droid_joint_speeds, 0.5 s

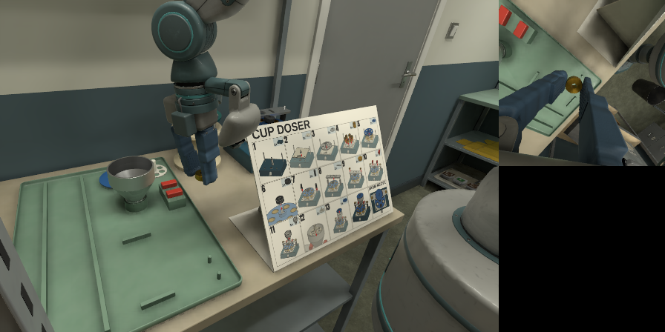R joints -45 33 102 -2 52 -66, 406 360 192, -7 -11 -99, -92 -38 10, 26. Torso joints 255. Base. Camera -3 557 483, 70 -50 -50, -54 -84 8

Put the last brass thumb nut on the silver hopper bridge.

[0.43, -0.02, -0.17, -0.07, 0.19, -0.41, 1.00, 0.000, 0.000, 0.000, 0.000]
